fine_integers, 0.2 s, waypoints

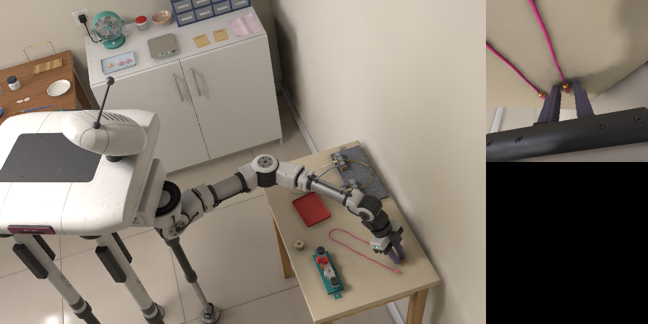R 956 35 16, 43 -26 -86, 53 85 1, 22. Base. Camera 810 -920 1623, -20 64 -75, 98 12 -16
95552,3521,1552,7275,25167,-1883,2165,0,0,0

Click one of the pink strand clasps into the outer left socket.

95456,3516,1452,7281,25174,-1865,0,-2,1,1
